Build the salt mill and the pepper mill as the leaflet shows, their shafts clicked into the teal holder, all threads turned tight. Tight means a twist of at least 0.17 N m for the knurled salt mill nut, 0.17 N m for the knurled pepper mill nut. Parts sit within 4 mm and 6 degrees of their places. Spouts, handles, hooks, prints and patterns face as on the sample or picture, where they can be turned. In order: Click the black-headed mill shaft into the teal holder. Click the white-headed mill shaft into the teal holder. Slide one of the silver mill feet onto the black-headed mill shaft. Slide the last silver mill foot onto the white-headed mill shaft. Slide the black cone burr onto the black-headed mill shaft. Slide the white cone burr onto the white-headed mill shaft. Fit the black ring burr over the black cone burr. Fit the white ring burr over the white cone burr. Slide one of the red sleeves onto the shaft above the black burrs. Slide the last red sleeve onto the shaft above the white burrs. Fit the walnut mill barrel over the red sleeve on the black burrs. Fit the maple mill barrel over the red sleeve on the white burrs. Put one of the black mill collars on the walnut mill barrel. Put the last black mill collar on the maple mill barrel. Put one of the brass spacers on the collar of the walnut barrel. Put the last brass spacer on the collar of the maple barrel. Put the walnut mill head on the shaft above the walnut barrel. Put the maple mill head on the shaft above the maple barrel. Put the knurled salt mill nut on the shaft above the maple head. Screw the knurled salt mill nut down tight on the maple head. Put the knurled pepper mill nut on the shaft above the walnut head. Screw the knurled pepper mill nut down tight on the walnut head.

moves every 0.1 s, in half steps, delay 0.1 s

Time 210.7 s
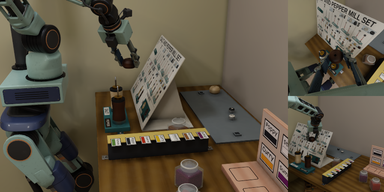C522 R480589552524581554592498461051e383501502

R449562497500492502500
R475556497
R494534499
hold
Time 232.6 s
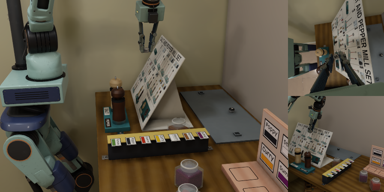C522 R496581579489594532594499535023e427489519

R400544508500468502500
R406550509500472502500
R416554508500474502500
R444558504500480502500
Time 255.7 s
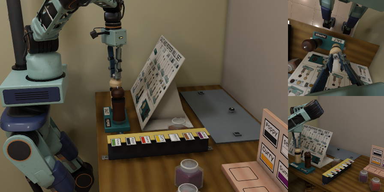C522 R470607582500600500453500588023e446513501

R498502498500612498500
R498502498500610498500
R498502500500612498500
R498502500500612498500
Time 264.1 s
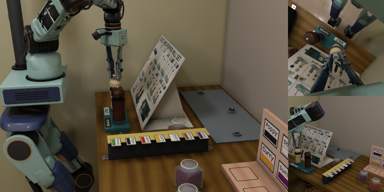C522 R469607582500600500422501563023e450521498

R500500500500610498500
R500500500500612498500
R500500500500612498500
R500500500500610498500
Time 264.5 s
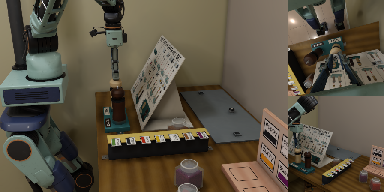C522 R469607582500600500494500600023e442507504

R500502500499612496500
R500502500499612496500
R500502500500612498500
R500502500502612498500
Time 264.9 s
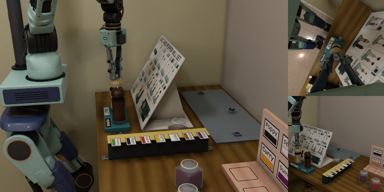C522 R470607582501600499570500571023e433494515

R500502500502610498500
R500502500500610498500
R500502500500612498500e456458585
R498502500500612498500
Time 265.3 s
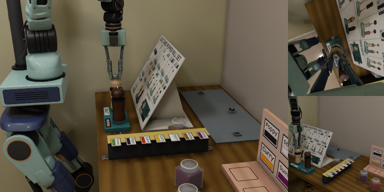C522 R470607581500600500599500486023e422482533

R498502500500610498500
R500502500500610498500
R500502500498612498500
R498502500498612498500
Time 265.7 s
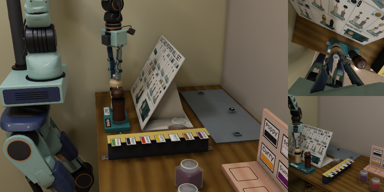C522 R470607581500600500565500424023e416478545

R498502500498612498500
R498504500500610498500e487496538
R498504500500610498500
R498504500500612498500
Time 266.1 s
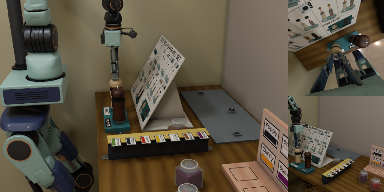C522 R470607581501600500487500401023e412476555

R500504500500612500500
R498504500500612500500
R498504500498612498500
R498504500498612498500
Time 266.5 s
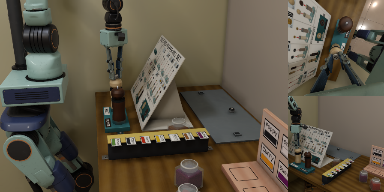C522 R470607581501600500418501443023e411476558

R498504500500610500500
R500504500500610500500e500498514
R498504500500612498500
R498504500500610498500
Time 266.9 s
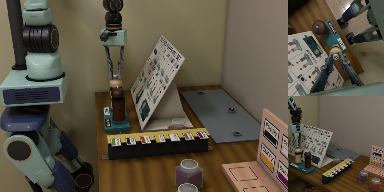C522 R470607581500600500403500523023e411476559

R498504498500602498500e497500510
R500504500500590500500
R498504500500554500500
hold
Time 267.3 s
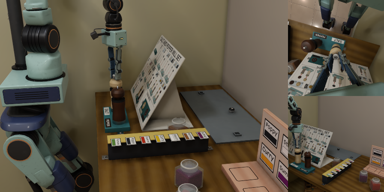C522 R470607581500600500441500581023e411476560

hold
hold
R498504500500498500510
hold
R500502500
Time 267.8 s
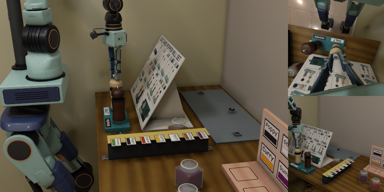C522 R470607581501600500444501583024e411476560

R500500500
R500500500500500500500
hold
hold
R500500500500466500500
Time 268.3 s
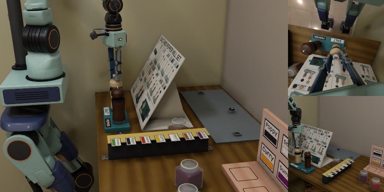C522 R470608581501600500444501583033e411476560

R500500500500428500500
R500500500500406502500
R498500500500396502500
R498500502500390502500
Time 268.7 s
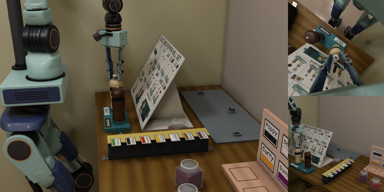C522 R470608581500600500409501542033e411476560

R498500502500388502500
R500500502500386502500e500500500
R500500500500386502500
R500500500500390502500
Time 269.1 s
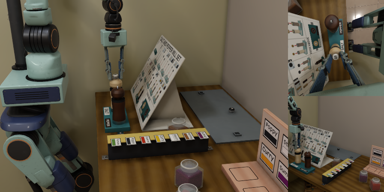C522 R470608581501600499412500452033e411476559

R498500502500388502500e501500494
R500500500500388502500
R500500500500388502500e501500490
R500500500500398502500e502500488
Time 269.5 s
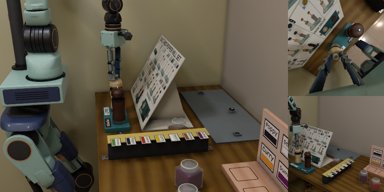C522 R470608582500600499467500406033e412476558

R500500500500418500500e502500488
R500500500500450500500
hold
hold
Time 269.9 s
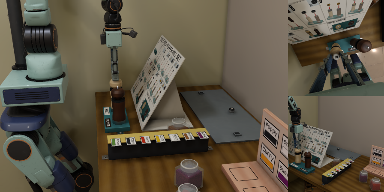C522 R469608582501600500516499401033e412476555

hold
R502500498500500500495
R502500498500500500467
R502500500
